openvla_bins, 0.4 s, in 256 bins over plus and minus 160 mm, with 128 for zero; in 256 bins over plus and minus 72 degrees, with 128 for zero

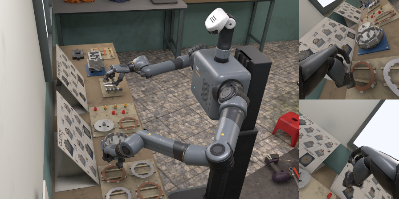R -227 -97 1853, -63 76 17, -67 -41 -63, 17, tips 17 21 107, 26 66 108, 6 44 75, -13 40 67. L -163 284 1495, -14 81 57, 72 48 -50, 17, tips 17 -21 107, 26 -66 108, 6 -44 74, -13 -40 67. Base. Camera 1154, 4 -83 -55

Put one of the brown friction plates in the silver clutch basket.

128 128 128 128 128 128 37 128 130 128 128 128 129 128 129 128 128 128 127 113 133 164 123 144 128 37 128 126 128 128 128 128 128 128 128 128 127 127 128 128 128
